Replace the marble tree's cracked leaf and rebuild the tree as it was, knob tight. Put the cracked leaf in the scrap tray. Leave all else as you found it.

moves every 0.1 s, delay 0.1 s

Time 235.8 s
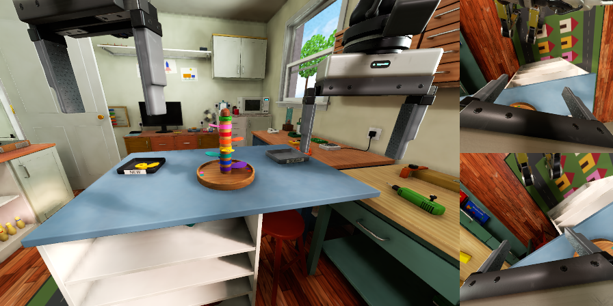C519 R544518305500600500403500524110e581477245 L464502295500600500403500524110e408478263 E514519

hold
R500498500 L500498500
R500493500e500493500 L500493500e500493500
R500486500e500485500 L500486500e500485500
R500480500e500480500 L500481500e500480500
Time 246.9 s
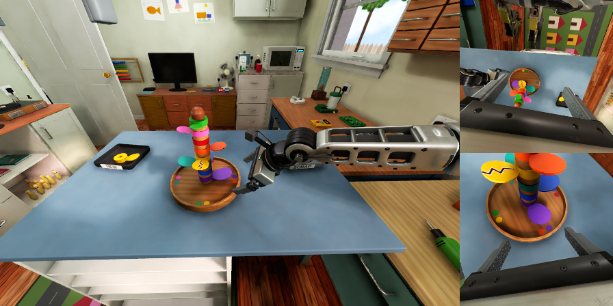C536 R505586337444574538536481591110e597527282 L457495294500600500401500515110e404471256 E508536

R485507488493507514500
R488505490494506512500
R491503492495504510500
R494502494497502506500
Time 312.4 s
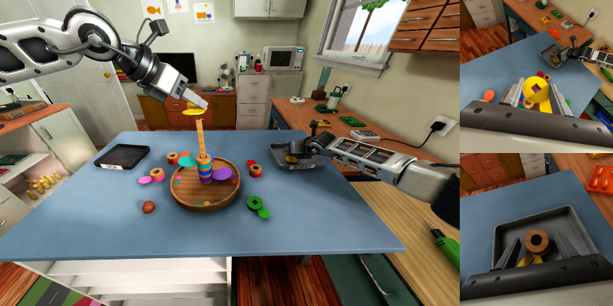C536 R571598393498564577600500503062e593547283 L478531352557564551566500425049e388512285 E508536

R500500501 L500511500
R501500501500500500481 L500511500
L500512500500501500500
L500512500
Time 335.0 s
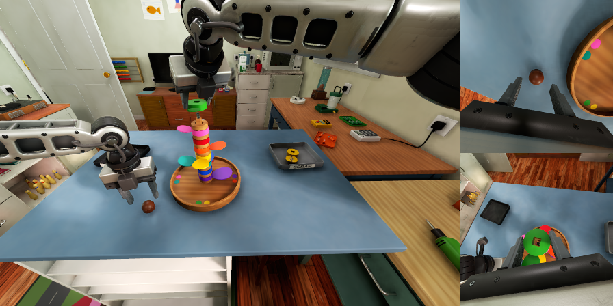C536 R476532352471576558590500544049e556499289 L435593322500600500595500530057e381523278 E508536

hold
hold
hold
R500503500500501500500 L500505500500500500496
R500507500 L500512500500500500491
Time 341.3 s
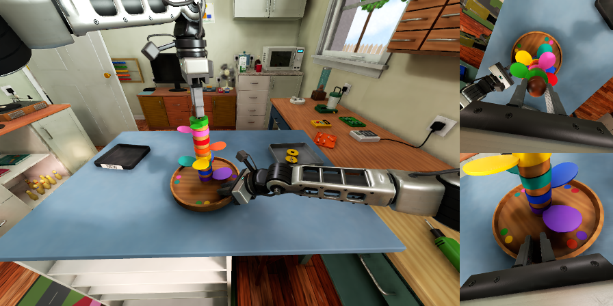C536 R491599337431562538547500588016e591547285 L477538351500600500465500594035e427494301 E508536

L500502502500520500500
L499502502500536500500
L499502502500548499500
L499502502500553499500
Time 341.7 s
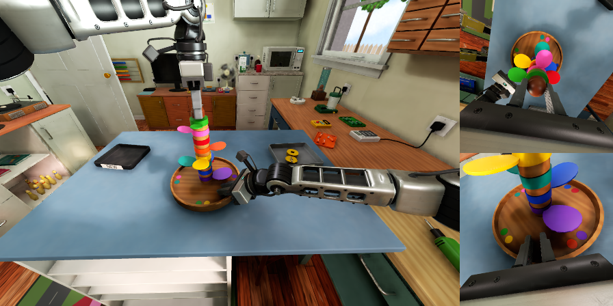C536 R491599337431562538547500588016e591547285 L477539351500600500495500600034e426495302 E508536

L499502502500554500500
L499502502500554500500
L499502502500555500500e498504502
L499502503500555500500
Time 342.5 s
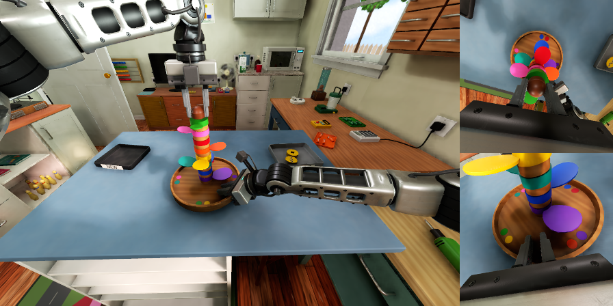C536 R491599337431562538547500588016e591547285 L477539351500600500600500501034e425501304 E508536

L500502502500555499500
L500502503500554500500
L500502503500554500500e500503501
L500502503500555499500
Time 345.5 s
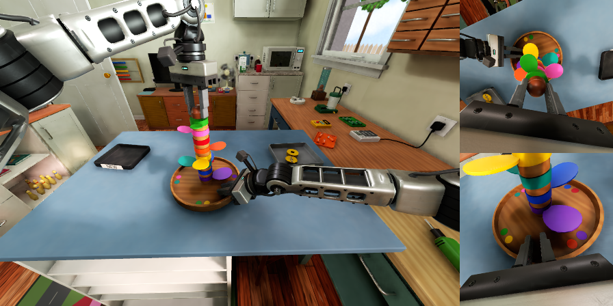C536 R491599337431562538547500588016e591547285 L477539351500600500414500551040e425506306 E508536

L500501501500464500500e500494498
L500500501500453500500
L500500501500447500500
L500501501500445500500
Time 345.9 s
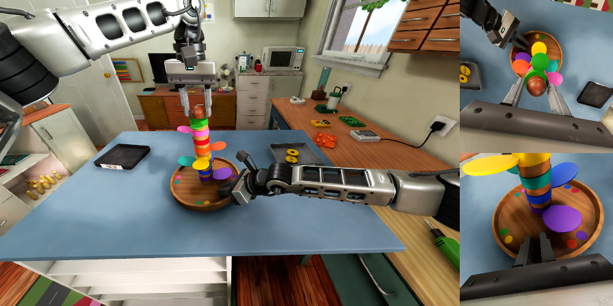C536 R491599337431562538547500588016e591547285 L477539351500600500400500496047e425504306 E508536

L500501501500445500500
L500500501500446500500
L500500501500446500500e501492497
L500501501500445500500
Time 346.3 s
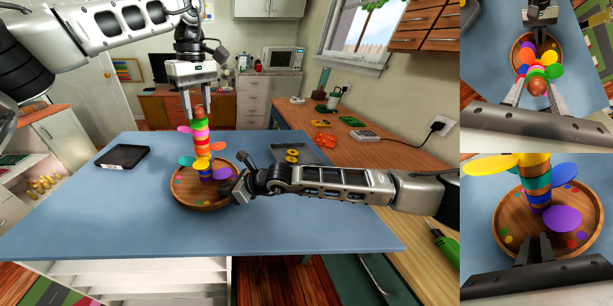C536 R491599337431562538547500588016e591547285 L477539351500600500435500424047e425503305 E508536

L500501501500445500500
L500501501500446500500
L500501502500446500500
L500500501500446500500e501492496
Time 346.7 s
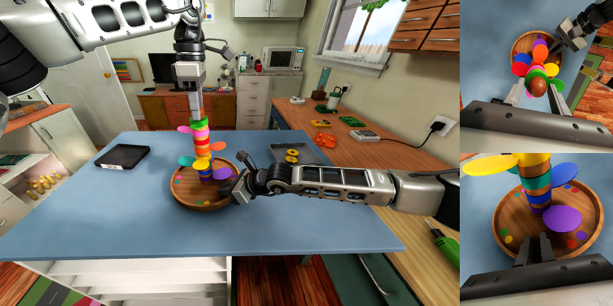C536 R491599337431562538547500588016e591547285 L477539351500600500511500401047e425500304 E508536

L500500501500445500500
L500500501500445500500
L500501502500445500500
L500501501500446500500
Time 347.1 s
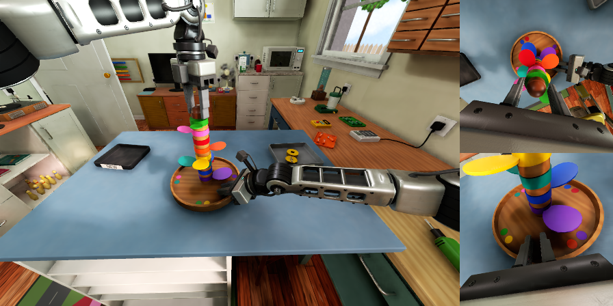C536 R491599337431562538547500588016e591547285 L477538351500600500580500440047e426497302 E508536

L500501501500446500500
L500500501500446500500e502491495
L500501501500445500500
L500501501500445500500
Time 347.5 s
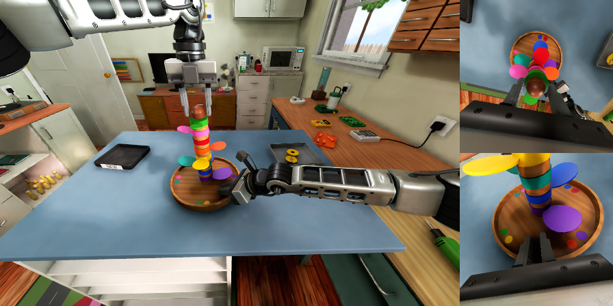C536 R491599337431562538547500588016e591547285 L477538351500600500599500517047e426494301 E508536

L500501501499446500500
L500500501499446500500
L500500502500445500500e504490495
L499501501500445501500
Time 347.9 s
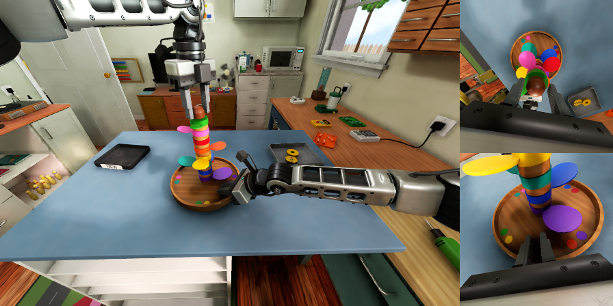C536 R491599337431562538547500588016e591547285 L477538351500600500555500583047e427491299 E508536

L499501501500446501500
L500501501500448500500
L500500501500458500500
L500501501500473500478
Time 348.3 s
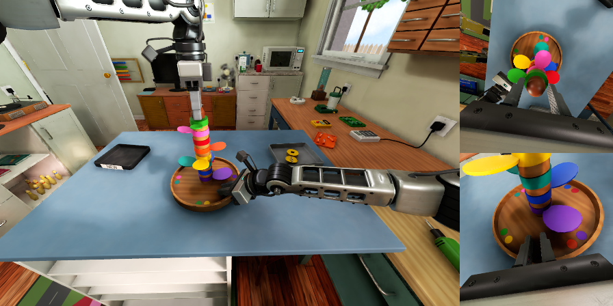C536 R491599337431562538547500588016e591547285 L477539351500600500481500598047e429488297 E508536

L500501501500495500500
L500501501499516500500
L500501502499536500500
L500501502500549500500
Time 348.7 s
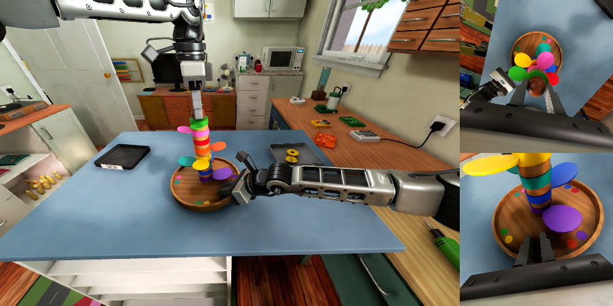C536 R491599337431562538547500588016e591547285 L477539351500600500483500599034e429487297 E508536

L500501502500555499500e496506503
L500501502500556500500
L500501502500555500500
L500501502500555500500
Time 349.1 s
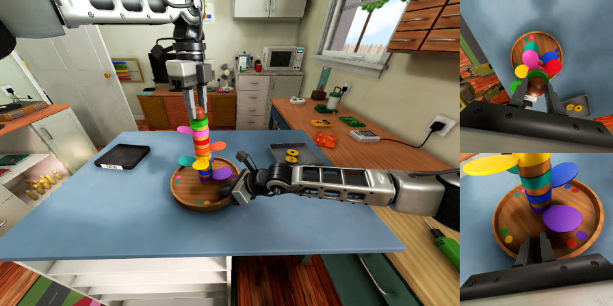C536 R491599337431562538547500588016e591547285 L477539351500600500560500580034e428490299 E508536

L500501502500556499500
L500501502500556499500
L500501502500556500500
L500501502500556500500
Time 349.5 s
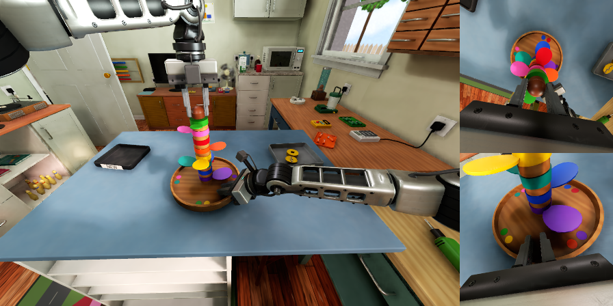C536 R491599337431562538547500588016e591547285 L477539351500600500600500509034e426494301 E508536

L500501502500556499500e499505503
L500501502500555499500
L500501502500555499500
L500501502500556500500
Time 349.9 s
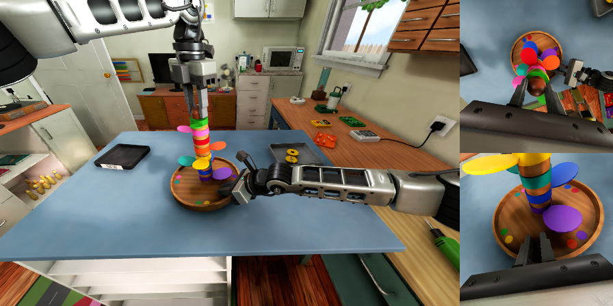C536 R491599337431562538547500588016e591547285 L477538351500600500567500426034e425498303 E508536

L500501502500556500500
L500501502499556500500
L500501502499556500500e501503502
L500501502500555499500
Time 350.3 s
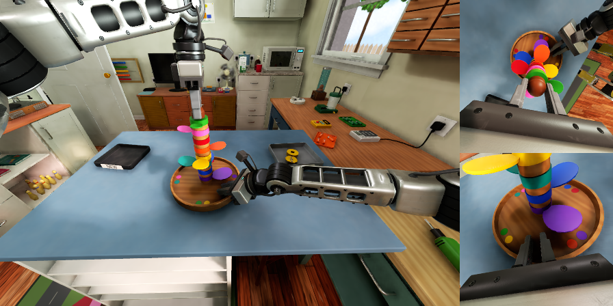C536 R491599337431562538547500588016e591547285 L477539351499600500500500400034e425500304 E508536

L500501502500555499500
L500501502500556500500
L500501502500556500500
L500501502500556500500
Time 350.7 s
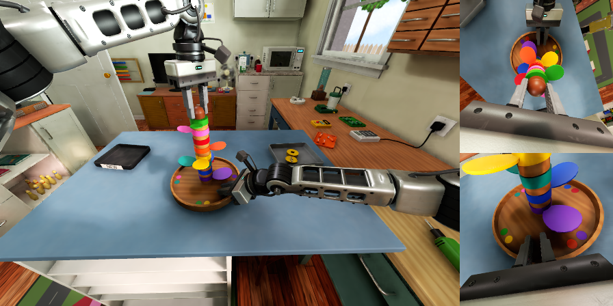C536 R491599337431562538547500588016e591547285 L477539351500600500426500433034e425502305 E508536

L500501502500556500500
L500501502500556500500e500502501
L500501502500555500500
L500501502500553500500
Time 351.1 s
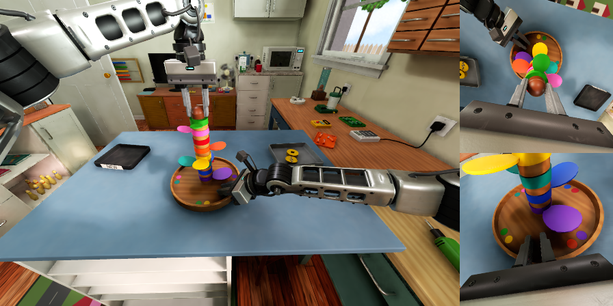C536 R491599337431562538547500588016e591547285 L477539351500600500400500509034e425505306 E508536

L500501502500542500500
L500501502500529500500
L500501502500515500500
hold
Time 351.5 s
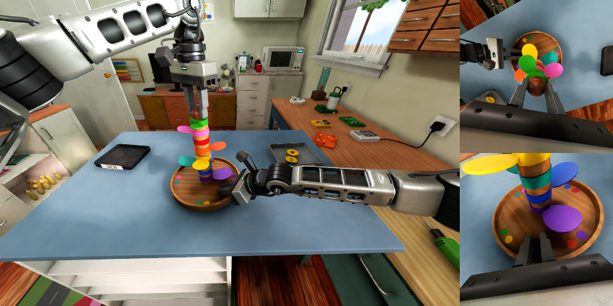C536 R491599337431562538547500588016e591547285 L477539351500600500420500560034e425506306 E508536

hold
hold
hold
L500501502499490500513
L500501502500478500500
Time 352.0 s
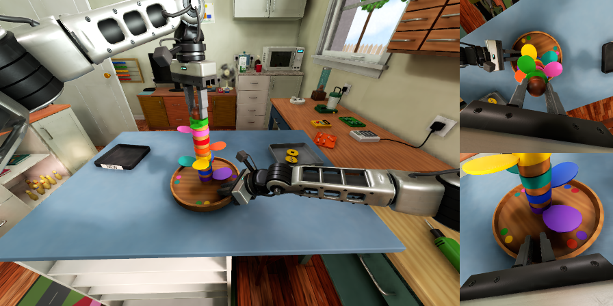C536 R491599337431562538547500588016e591547285 L477539351500600500420500560040e425506306 E508536

L500501501500464500500
L500500501500451500500e499494497
L500501501500445500500
L500501501500445500500
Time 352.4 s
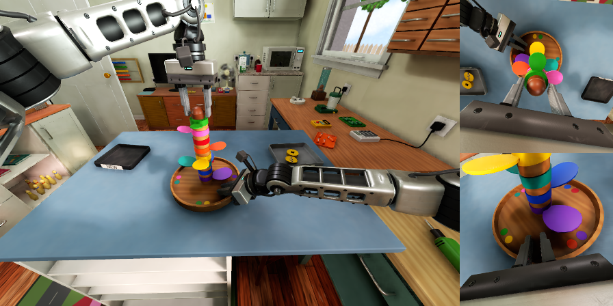C536 R491599337431562538547500588016e591547285 L477539351500600500400500505047e425505306 E508536

L500501501500445500500
L500501501500444500500
L500501501500444500500e500493497
L500500501500445500500
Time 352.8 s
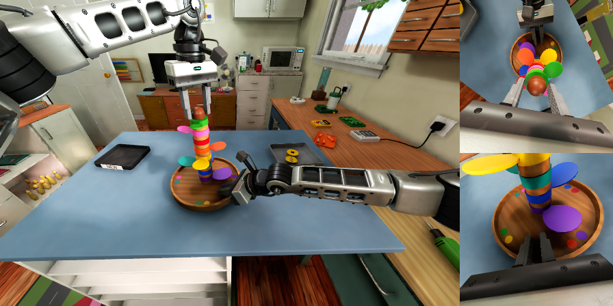C536 R491599337431562538547500588016e591547285 L477539351500600500429500429047e425503305 E508536

L500500501500445500500
L500501501500444500500
L500501502500444500500
L500501501500445500500e501492496
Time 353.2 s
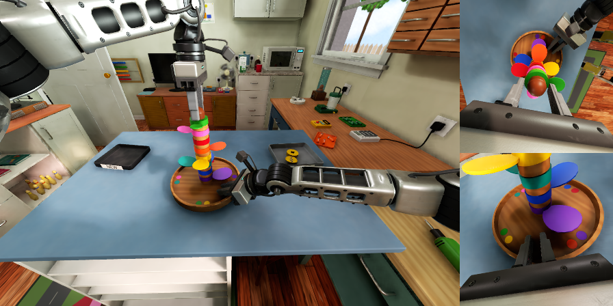C536 R491599337431562538547500588016e591547285 L477539351500600500515500401047e425500304 E508536

L500501501500445500500
L500500501500444500500
L500501502500444500500
L500501501500444500500
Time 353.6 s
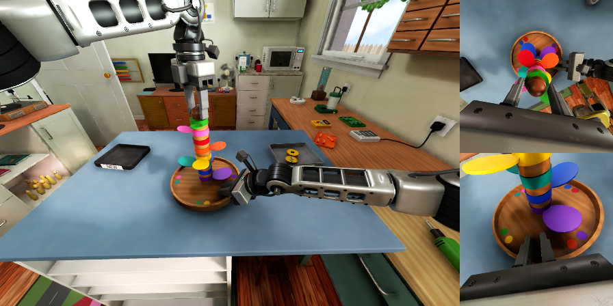C536 R491599337431562538547500588016e591547285 L477539351500600500577500436047e425498303 E508536

L500501501500444500500e502492496
L500501501500445500500
L500500502500445500500
L500501502500444500500
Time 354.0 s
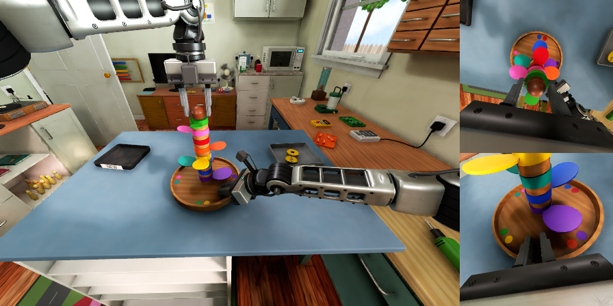C536 R491599337431562538547500588016e591547285 L477539351500600500599500513047e426495301 E508536

L500501501500444500500
L500501501499445500500e504490495
L500501501499445500500
L500500501500444500500
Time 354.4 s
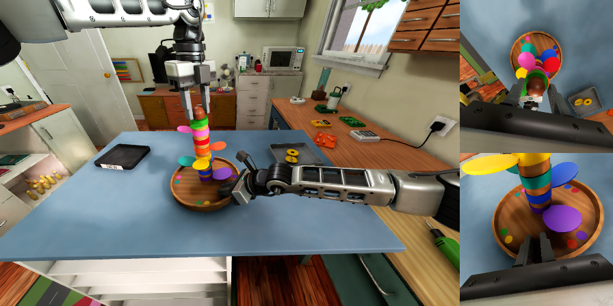C536 R491599337431562538547500588016e591547285 L477539351500600500557500582047e427492300 E508536

L500501501500444500500
L500501501500447500500
L500501501500458500500
L500501501499473500478
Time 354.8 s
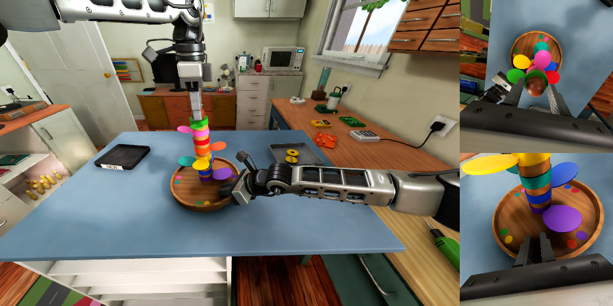C536 R491599337431562538547500588016e591547285 L477539351500600501481499598047e429488298 E508536

L499501502499495500500
L499500502500516500500
L499501502500536500500
L499501502500549500500
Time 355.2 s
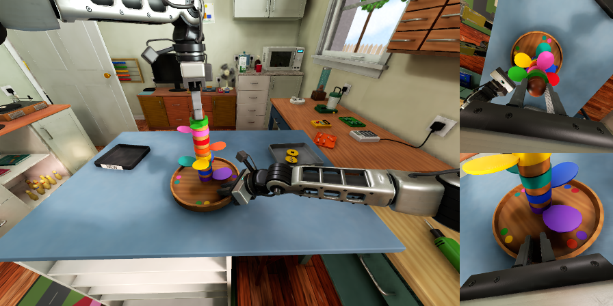C536 R491599337431562538547500588016e591547285 L477539351500600500484500599035e429488297 E508536

L499501502500555500500e498506503
L499501502500556500500
L500501502500556500500
L499501502500555500500
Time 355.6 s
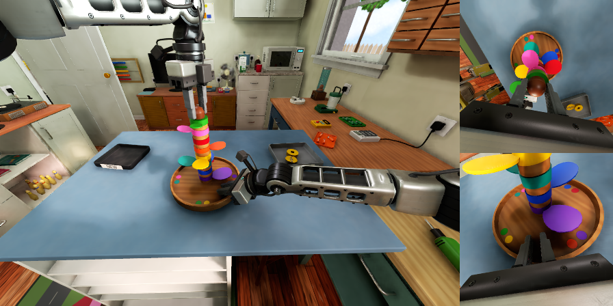C536 R491599337431562538547500588016e591547285 L477539351500600500561500580035e428490299 E508536

L499500502500555500500
L499500502500556500500
L500500502500556499500
L500500502500555499500
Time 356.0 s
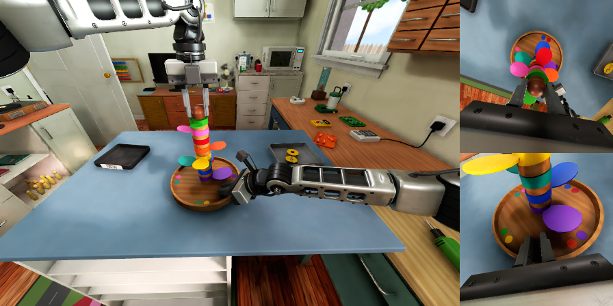C536 R491599337431562538547500588016e591547285 L477539351500600500600500509035e426494301 E508536

L500500502500555499500e499504502
L500500502500556499500
L500500502500556499500
L500500502500556499500
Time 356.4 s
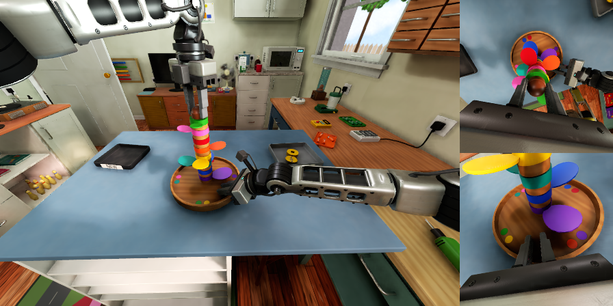C536 R491599337431562538547500588016e591547285 L477539351500600500574501433035e426497302 E508536

L500500502499556500500
L500500502499556500500
L500500502499555499500e499504502
L500500502500555499500
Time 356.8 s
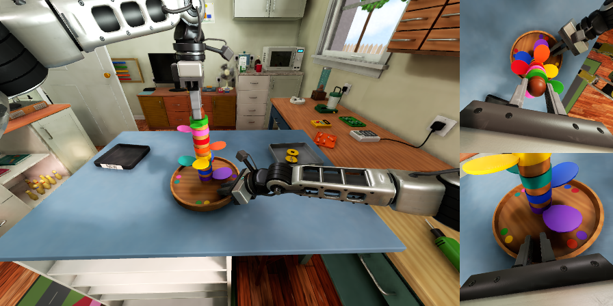C536 R491599337431562538547500588016e591547285 L477539351499600500500500400035e425500304 E508536

L500500502500556500500
L500500502500556500500
L500500502500556500500
L500500502500556500500
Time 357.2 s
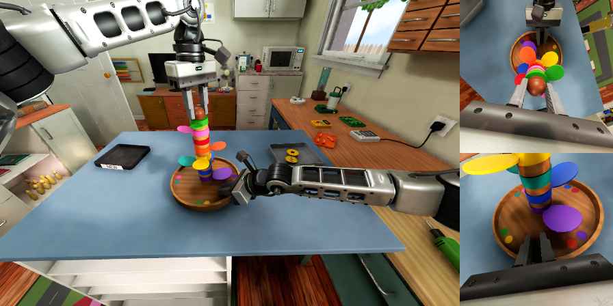C536 R491599337431562538547500588016e591547285 L477539351500600500426500433035e425503305 E508536

L500500502500556500500e500501500
L500500502500556500500
L500500502500555500500
L500500502499553500500
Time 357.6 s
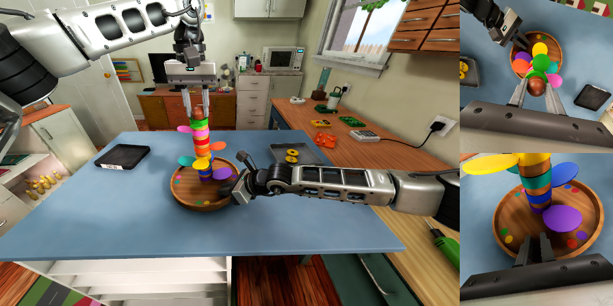C536 R491599337431562538547500588016e591547285 L477539351500600500400500510035e425504306 E508536

L500500502499542500500
L500500502500529499500
L500500502500515499500
hold
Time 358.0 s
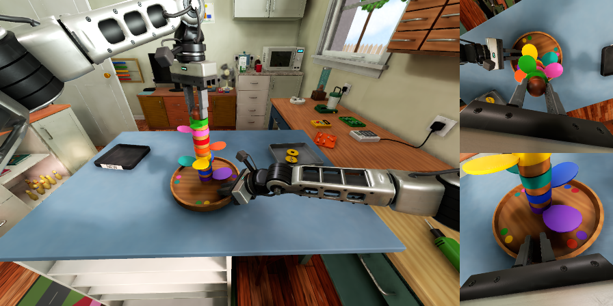C536 R491599337431562538547500588016e591547285 L477539351500600500420500561035e425506306 E508536

hold
L500500502500500500500
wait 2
L500500502500490500512
L500500502500478500500
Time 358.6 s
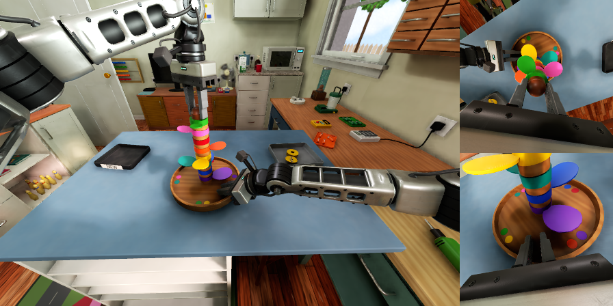C536 R491599337431562538547500588016e591547285 L477539351500600500422500562035e425506306 E508536

L500500502500464500500
L500501501500454500500
L500501501500449500500e499494497
L500501501500449500500
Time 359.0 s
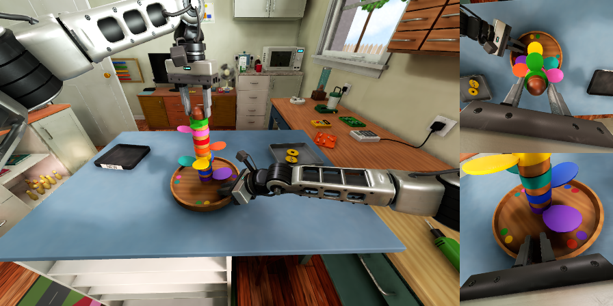C536 R491599337431562538547500588016e591547285 L477539351500600500402500518047e425505306 E508536

L500501501500449500500
L500501501500448500500
L500501501500448500500
L500501501500448500500e500493497
